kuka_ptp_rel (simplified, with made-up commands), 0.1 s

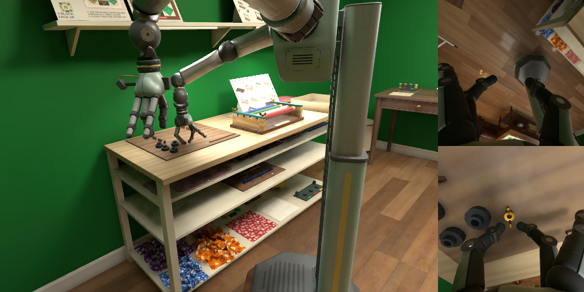R joints 74 25 -105 51 -66 3 -102, 618 -272 32, -3 -1 -100, -76 -65 3, 19, tips 0 -19 145, 23 102 129, 0 18 147, -23 101 130. L joints 132 67 -132 122 -79 11 -129, 425 369 299, 0 0 -100, 0 -100 0, 50, tips 0 35 145, 23 -98 133, 0 -33 147, -23 -99 133. Torso joints 849. Base. Camera 56 1038 503, 26 -90 -34, -96 -26 -5

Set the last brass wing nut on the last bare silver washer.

R: GRIP(14.7)
R: SET_thumb({thumb_x 0.0, thumb_y 2.6, thumb_z 0.0})
R: SET_middle({middle_x 0.0, middle_y -3.3, middle_z 0.4})
